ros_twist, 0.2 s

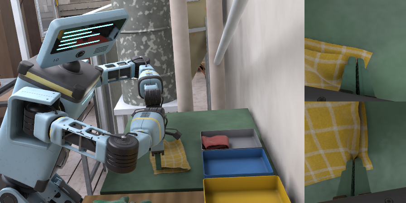R 437 -79 22, -2 3 -100, 14 -99 -4, 2. L 407 162 21, -1 -5 -100, 1 100 -5, 2. Base. Camera 599 -1442 720, -11 95 -30, 99 9 -9

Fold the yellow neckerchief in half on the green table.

right_twist: {linear: {x: 0.006, y: -0.026, z: -0.014}, angular: {x: 0.00, y: 0.00, z: 0.00}}
right_gripper: {position: 0.014}
left_twist: {linear: {x: -0.003, y: 0.027, z: -0.016}, angular: {x: 0.00, y: 0.00, z: 0.00}}
left_gripper: {position: 0.013}
cmd_vel: {linear: {x: 0.000, y: 0.000}, angular: {z: 0.00}}
